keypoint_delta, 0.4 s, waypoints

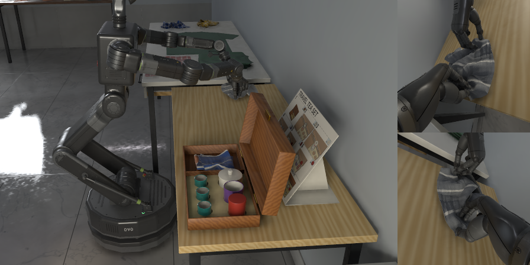R 204 855 2142, 0 100 0, 40 1 92, 24, tips 15 26 124, 24 65 126, 6 65 125, -10 40 66, -21 39 59. L 181 844 2316, 1 100 0, -69 1 73, 0, tips 14 -39 125, 24 -48 125, 6 -49 125, -10 -43 56, -22 -42 51. Base. Camera 870, 0 45 89, 100 1 0

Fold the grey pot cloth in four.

R500506499505499511494499486t500507500i500491500m500493500r500500500l500500499 L500500500t507458476i492520490m499518488r500500500l501501501 B500500500
